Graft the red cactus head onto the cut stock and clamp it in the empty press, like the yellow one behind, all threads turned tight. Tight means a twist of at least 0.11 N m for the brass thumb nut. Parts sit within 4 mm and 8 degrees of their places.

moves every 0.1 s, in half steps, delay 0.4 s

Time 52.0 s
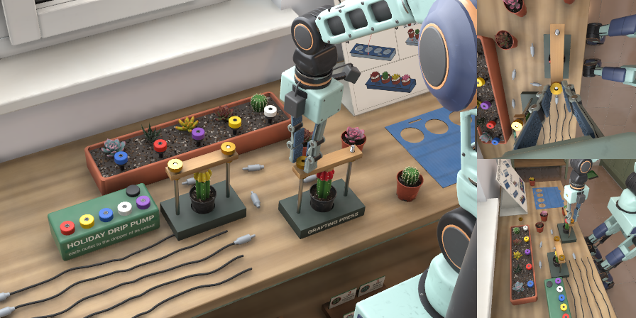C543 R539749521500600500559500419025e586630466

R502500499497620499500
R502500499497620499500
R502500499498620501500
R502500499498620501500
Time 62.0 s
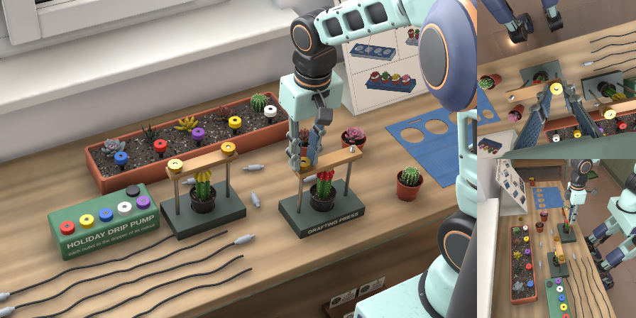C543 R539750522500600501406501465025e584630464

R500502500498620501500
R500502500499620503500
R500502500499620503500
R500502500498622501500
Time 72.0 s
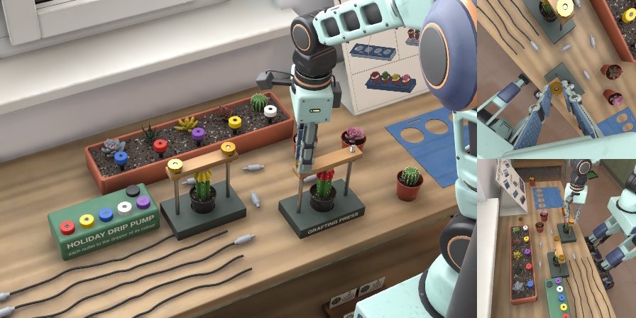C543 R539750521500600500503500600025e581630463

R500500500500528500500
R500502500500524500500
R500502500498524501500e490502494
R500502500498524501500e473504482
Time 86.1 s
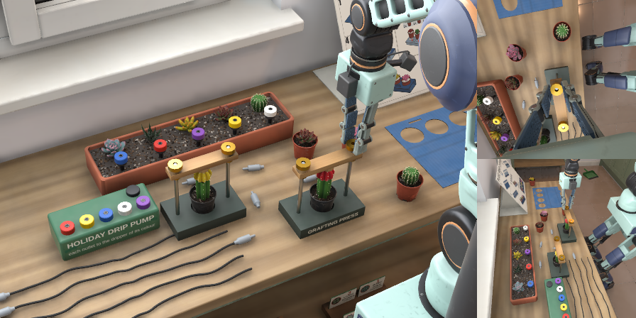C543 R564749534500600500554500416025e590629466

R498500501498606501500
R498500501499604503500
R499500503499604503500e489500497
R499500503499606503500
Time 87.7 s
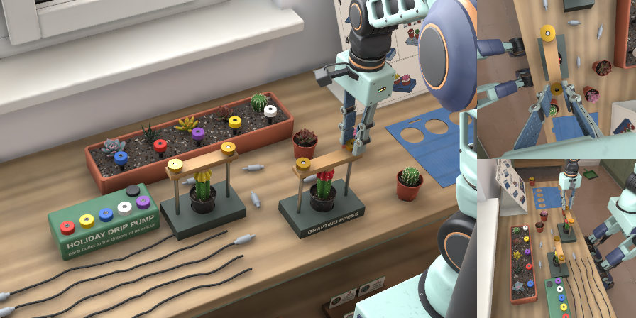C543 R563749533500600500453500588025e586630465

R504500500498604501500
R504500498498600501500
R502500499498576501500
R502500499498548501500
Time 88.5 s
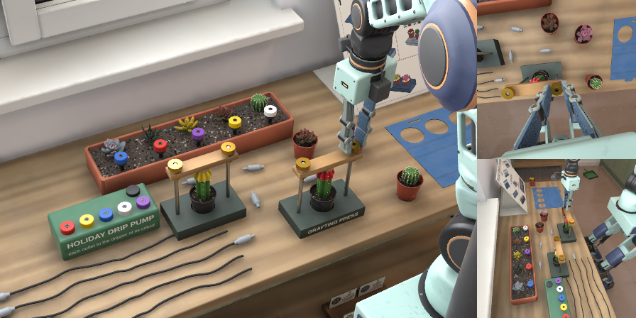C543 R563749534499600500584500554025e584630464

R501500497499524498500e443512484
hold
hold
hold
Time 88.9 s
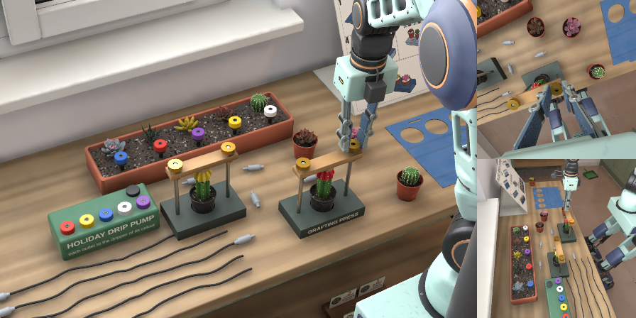C543 R563749534499600500595501531025e579630462

R502500499500500500510
hold
hold
hold
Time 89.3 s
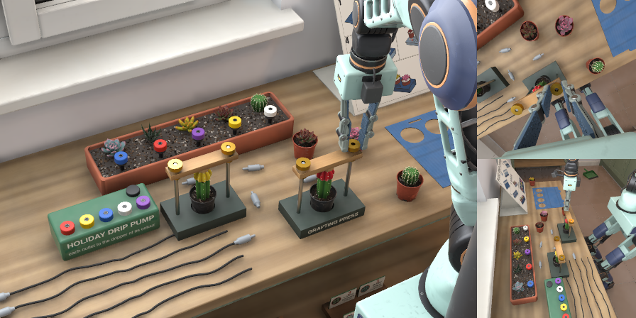C543 R563749534499600500598501520025e572632460

R499500498499472498500
R499500498499426498500
R500500500500392500500
R501500502502382499500
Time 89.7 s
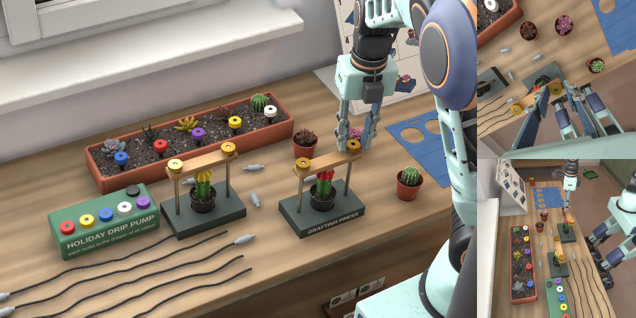C543 R564749534499600500598501520035e572632460

R500500500502378499500
R500500500500378500500
R500500500500380500500
R500498500500380500500
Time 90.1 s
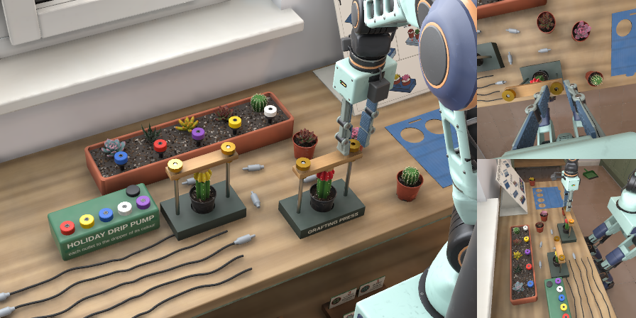C543 R564749534500600499579500562035e575631461

R500498500500380500500
R500500500500382500500
R500500500502378499500
R500500500502378499500
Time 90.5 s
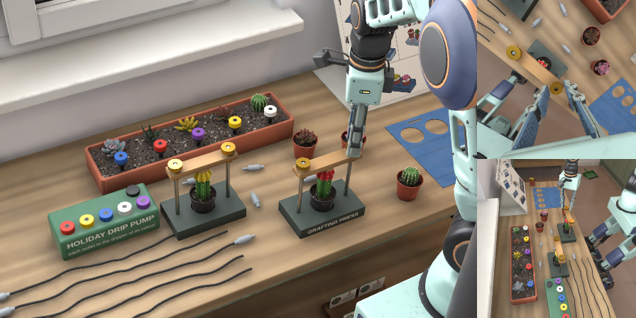C543 R564749534500600500500500600035e579630463

R500500500500380500500
R499500498500380500500
R499500498500380500500
R500500500502380499500
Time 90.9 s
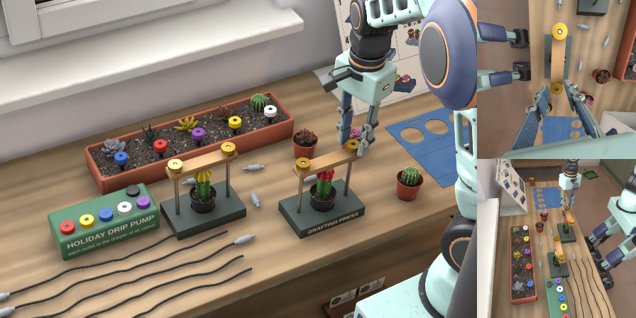C543 R564749534500600500422500562035e582630464

R501500502502380499500
R500500500500380500500
R500500500500380500500
R500500500502380499500
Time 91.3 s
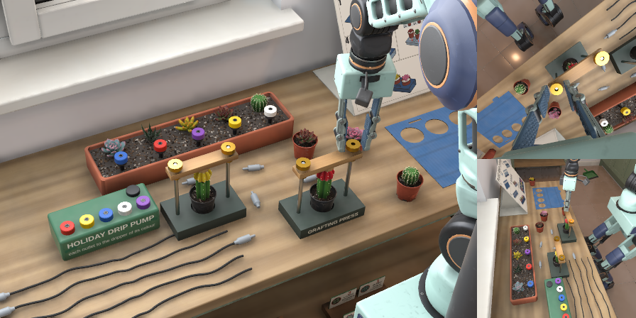C543 R564749533500600500402500478035e585629464

R500500500502380499500
R500500500502380499500
R500500500502380499500e499502498
R500500500502380499500
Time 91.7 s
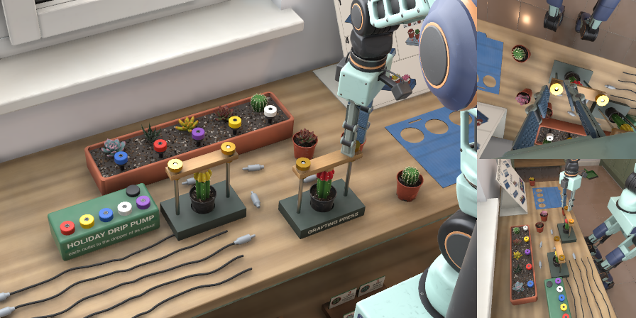C543 R564749534500600500456500410035e586629465

R499500498502378499500
R500500500502380499500
R500500500501380497500
R500500500501380497500
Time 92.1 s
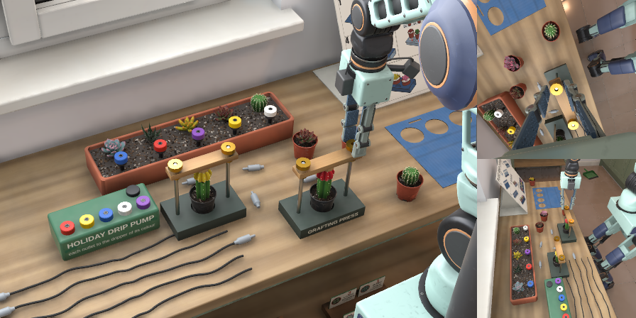C543 R564749534500600500543501410035e587629465

R500500500500406500500
R500500500500454500500
R500500500500488500483
hold
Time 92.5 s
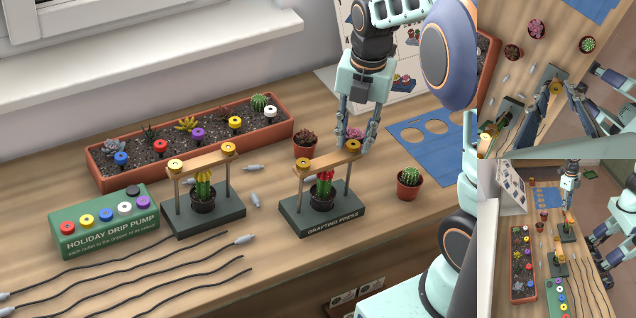C543 R564749533500600500597500477035e588629465

hold
hold
hold
hold
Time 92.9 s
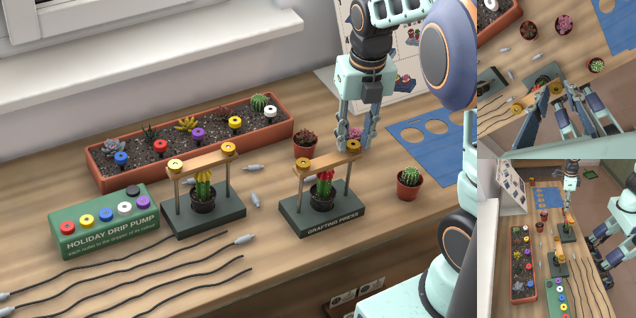C543 R564749533500600500598500520034e588629465

R500500500500526500490
R500500500500574500500
R500500500498608501500
R500500500498620501500
R500500500498622501500
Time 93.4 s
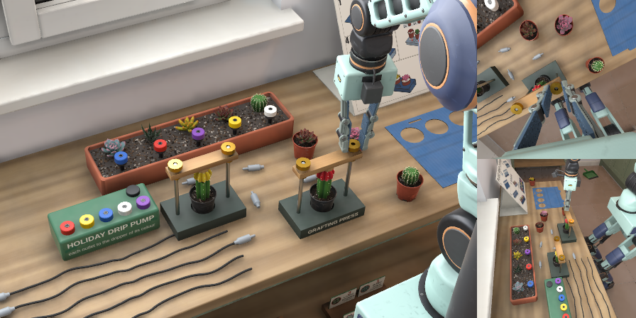C543 R564749533500600500598500520025e588629465

R502500499500622500500
R502500499498620501500
R502500499499620503500
R502500499498620501500
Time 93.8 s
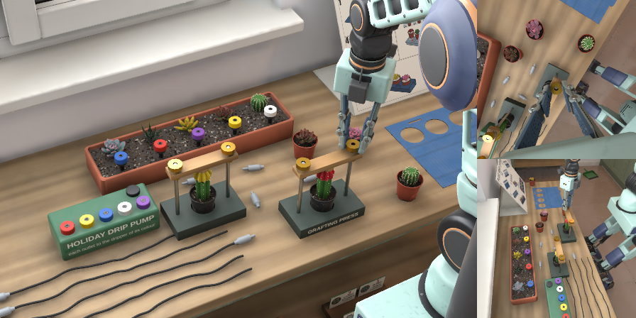C543 R563749533500600500588500453025e588629465

R502500499498620501500
R502500499498620501500
R502500499498620501500e487500496
R502500499498620501500
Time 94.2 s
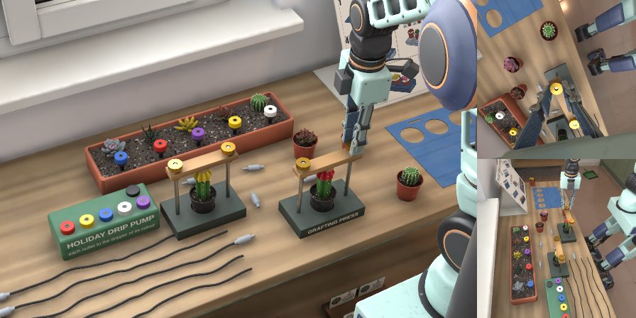C543 R563749533500600500518500402025e587629465

R502500499498620501500
R501500497498622501500
R501500497498622501500
R501500497496620502500
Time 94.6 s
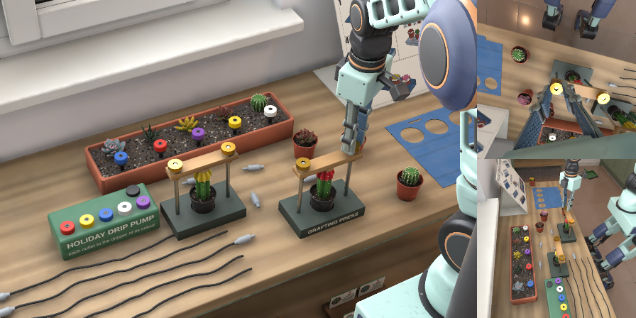C543 R563749534500600501434501424025e585630464

R501500497497620504500
R501500497499620503500
R501500497500620500500
R499500498498620501500
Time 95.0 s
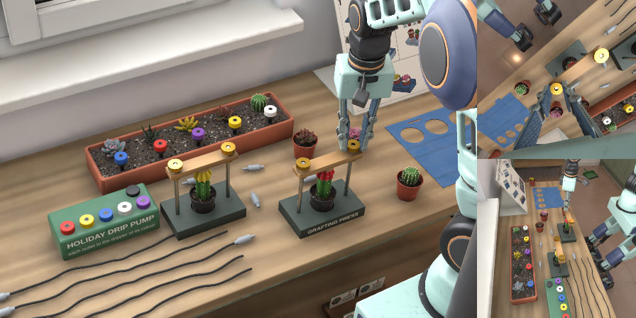C543 R563749534501600501400501505025e583630464

R499500498498620501500e483502493
R499500498500622500500
R499500498500620500500
R499500498498620501500
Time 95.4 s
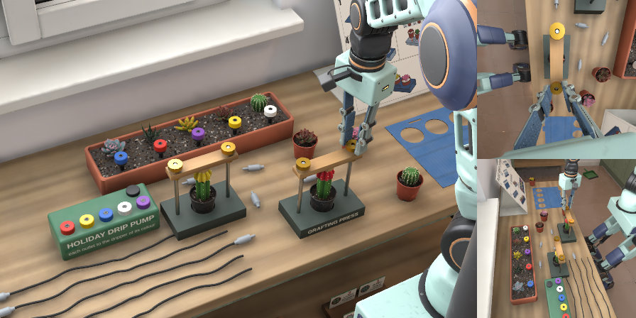C543 R564749534501600500441500581025e582630463

R500500500498620501500
R500500500498620501500
R500502500498622501500e463508490
R500502500500594500500e455512487
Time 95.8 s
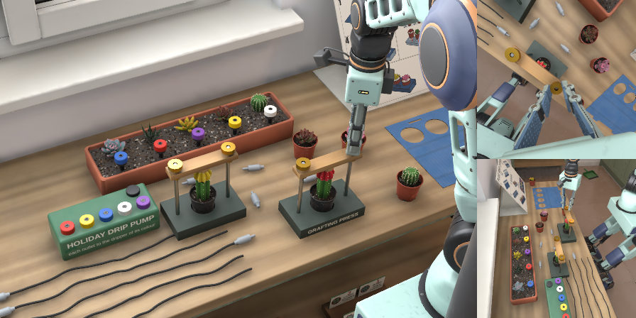C543 R564749533500600500527500596025e578631462

R500500500500546500500
hold
hold
R500500500500500500510
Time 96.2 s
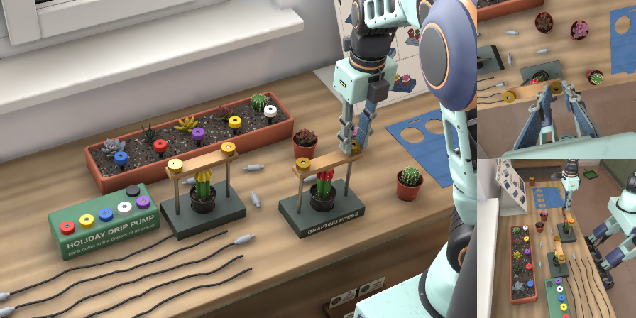C543 R564749533500600500592500539025e573632461

hold
hold
hold
R500500500500492500500
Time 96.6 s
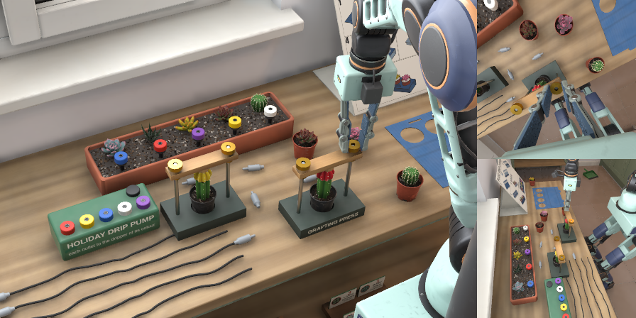C543 R564749533500600500598500520025e570633460

R500500500500450500500
R501500502500404500500
R501500502502384499500
R500500500502382499500
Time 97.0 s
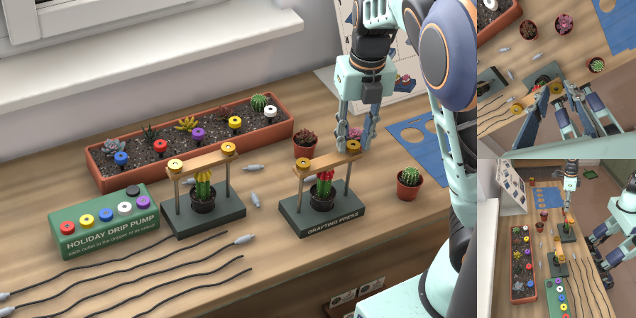C543 R564749533500600500598500520035e570633460

R499500498500380500500
R500500500500378500500
R500500500500378500500
R500500500500380500500
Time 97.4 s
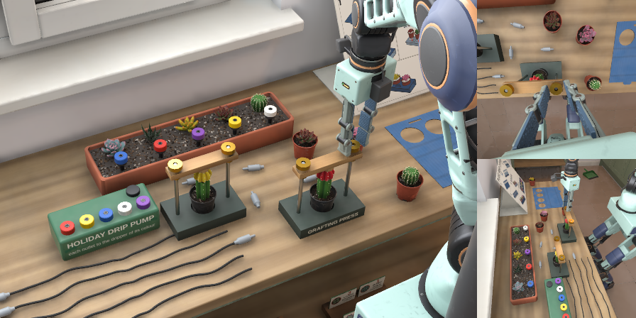C543 R564749534500600500578500563035e575631461

R500500500502380499500
R500500500502380499500
R500498500500382500500
R500498500500380500500
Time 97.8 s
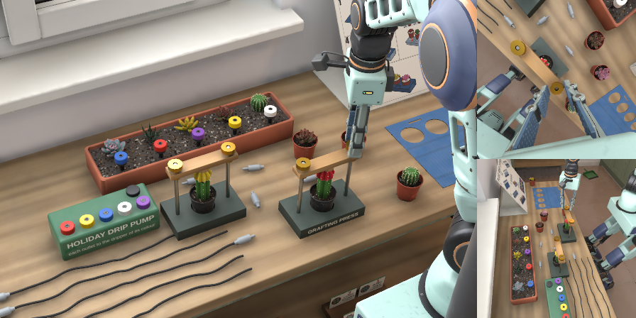C543 R564750533500600500489501599035e579631463

R500500500500380500500
R500500500502378499500
R500500500502380499500
R500500500500380500500
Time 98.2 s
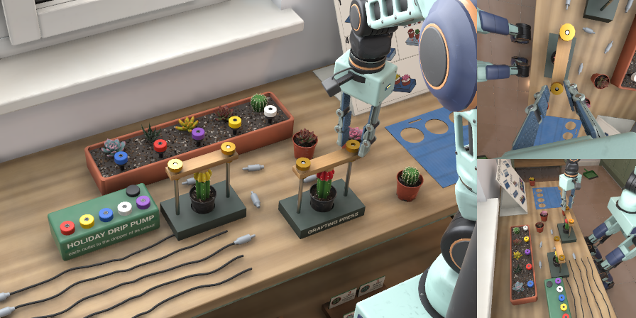C543 R564749533500600500415500553035e582630463

R500500500499380498500
R500500500502380499500
R500500500502380499500
R500500500502380499500
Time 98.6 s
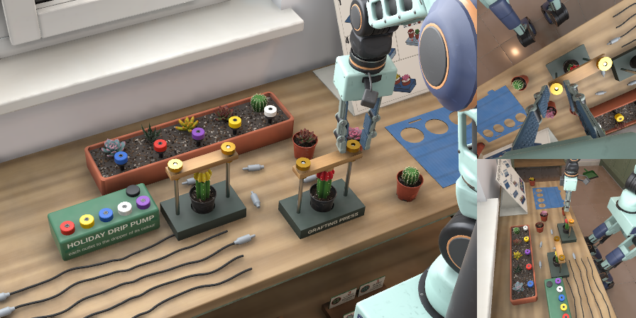C543 R564749533500600500406500467035e585630464

R500500500502380499500
R500500500502380499500
R500500500500380500500
R500500500499380498500e496500502
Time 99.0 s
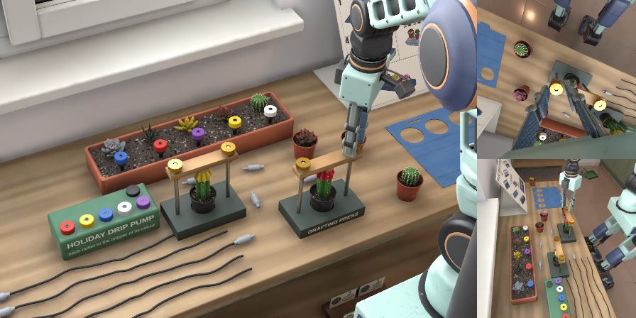C543 R564749533500600500467500406035e586630464

R500500500502380499500
R498500501502380499500
R503500501502380499500
R500500500500388500500
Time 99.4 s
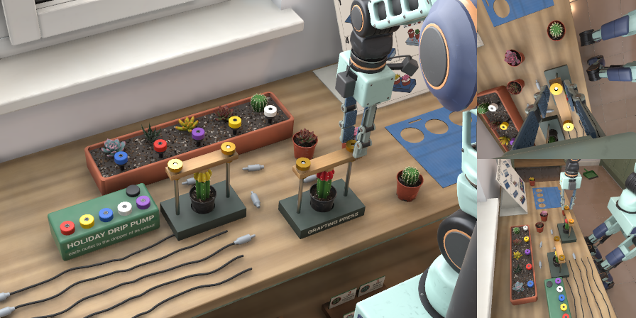C543 R564749533500600500553500415035e588630465

R500500500500430500500
R500500500500474500483
hold
hold
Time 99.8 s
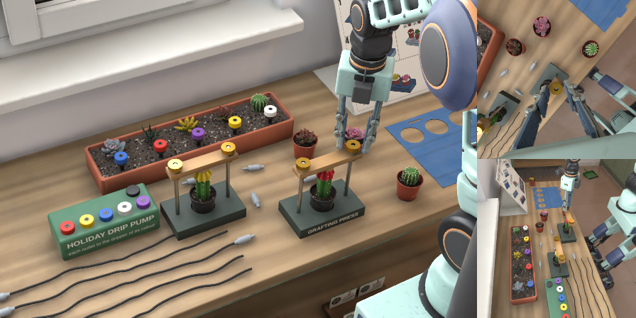C543 R564749534500600500599500489035e588629465

hold
R500500500500508500500
R500500500500550500500
R500500500500596500490
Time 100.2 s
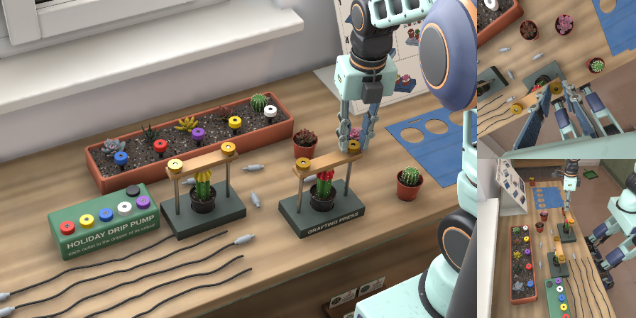C543 R564749533500600500598500520025e588630465

R500500500500616500500
R500500500498618501500
R500500500498620501500
R500500500498622501500
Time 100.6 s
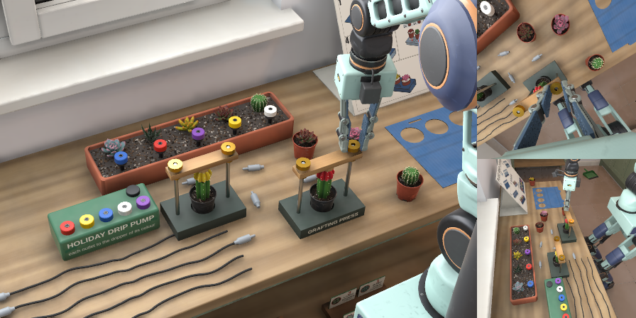C543 R564749533500600500600500505025e588629465

R502500499498622501500
R502500499498620501500
R502500499500620500500
R502500499500620500500
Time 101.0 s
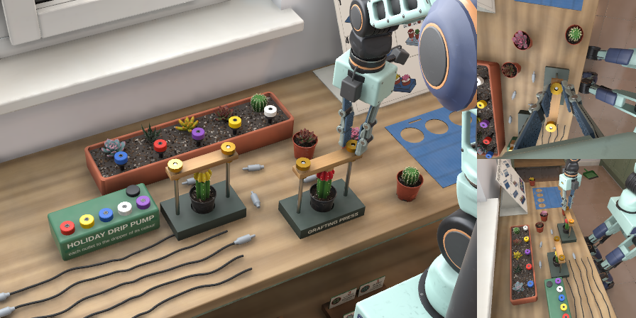C543 R563750533500600500576500435025e587630465

R502500499498620501500
R502500499498622501500e487500497
R502500499498620501500
R502500499498620501500
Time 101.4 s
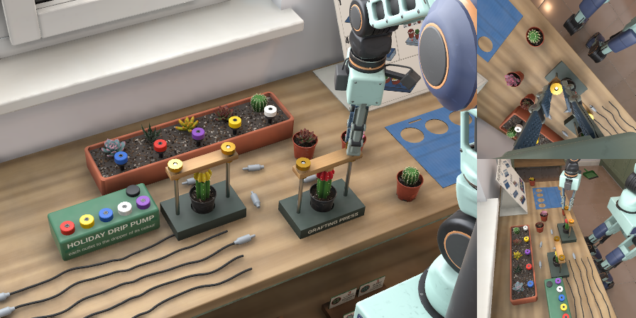C543 R563750534500600500496500400025e586630465

R502500499498618501500
R502500499499620503500
R502500499499622503500
R501500497498620501500
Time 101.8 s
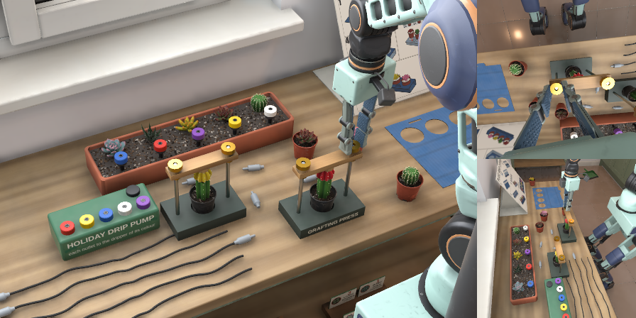C543 R563750534501600500413501451025e584630464

R499500498498620501500
R499500498498620501500e483502493
R499500498498622501500
R499500498500620500500
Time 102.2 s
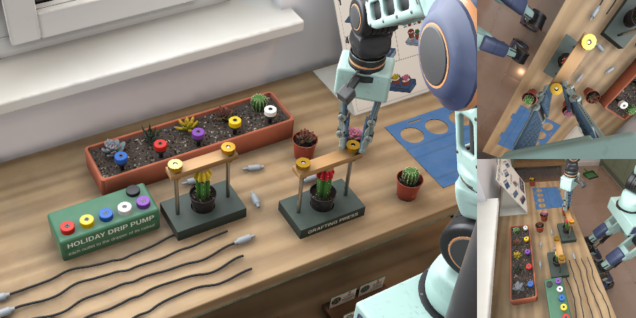C543 R564750534500600500407500537025e583630464

R500500500500620500500
R500502500498620501500
R500502500498620501500
R500502500498620501500e473506491
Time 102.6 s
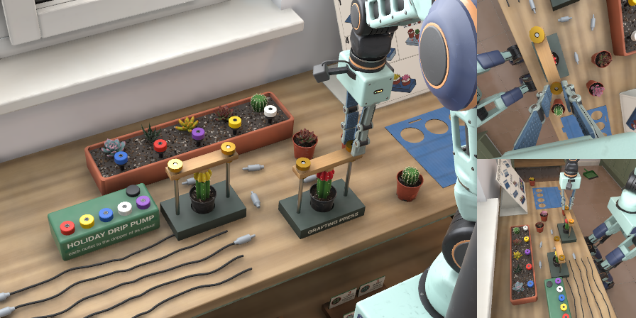C543 R564750534500600500471500596025e580630463

R500502500498618501500
R500502500500612500500e452512486
R500502500500572500500
R500502500500526500500
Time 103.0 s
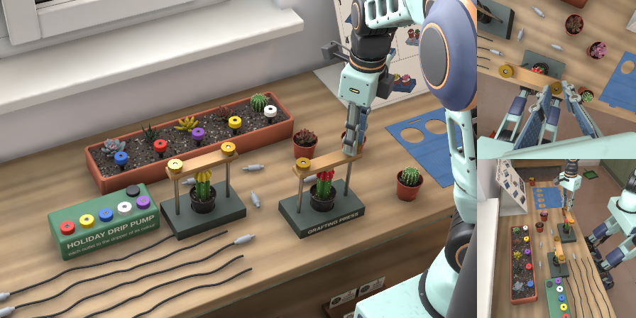C543 R564750533500600500557500582025e576631462

hold
hold
R500502500500498500510
hold
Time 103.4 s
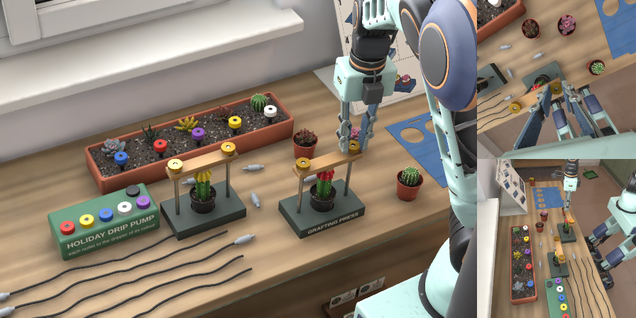C543 R564750533500600500598500522025e569633459

hold
R501500502500500500500
R500498500500492500500
R500498500500450500500
